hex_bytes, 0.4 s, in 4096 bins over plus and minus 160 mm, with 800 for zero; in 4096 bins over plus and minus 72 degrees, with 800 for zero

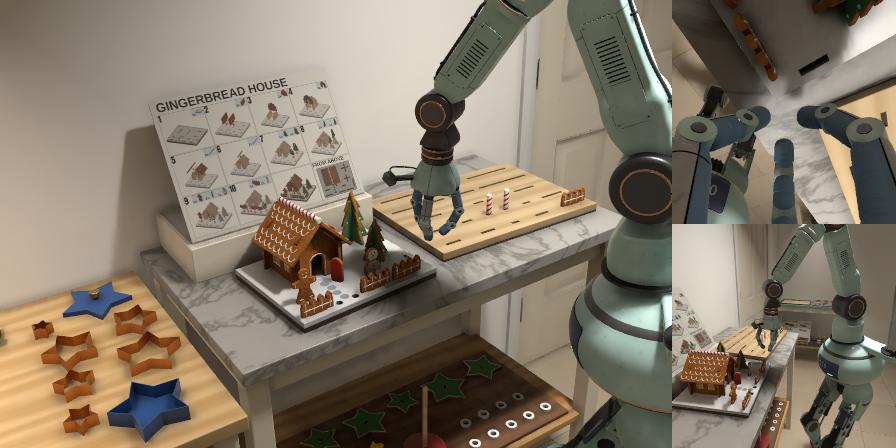R 157 662 1321, -4 100 5, 41 -3 91, 27, tips 0 -22 146, 18 11 146, -18 11 146. Camera 1628, -2 44 90, 100 5 0

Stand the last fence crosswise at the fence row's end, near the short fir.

528D0A7A37E77AB840CEB800800800800800800800800800
